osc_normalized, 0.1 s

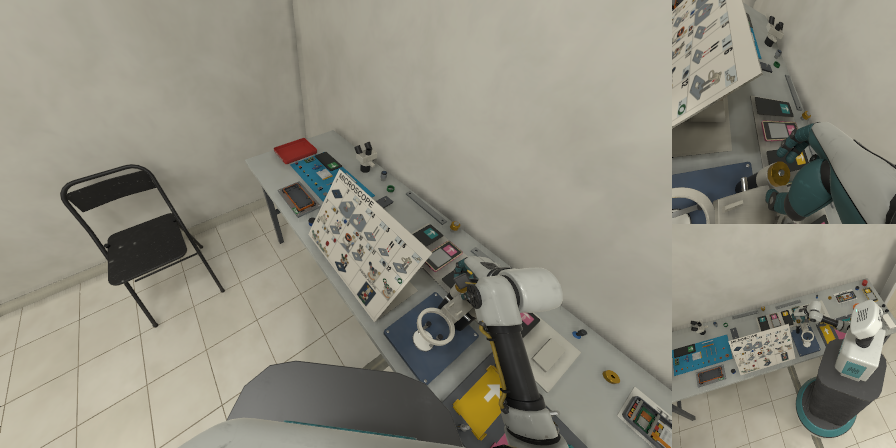R 401 -299 184, 0 1 -100, 100 -1 0, 43, tips 16 18 124, 24 76 125, 6 76 125, -10 40 66, -21 39 59. Base. Camera 68 4 783, 65 7 -76, 10 -99 0

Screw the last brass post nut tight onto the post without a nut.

[0.001, -0.006, 0.069, 0.000, 0.000, 0.000, 0.10, 0.000, 0.000, 0.000, 0.000, 0.000, 0.000, 0.000, 0.000, 0.000, 0.000, 0.000, 0.000, 0.000, 0.000, 0.000, 0.000, 0.000, 0.000]
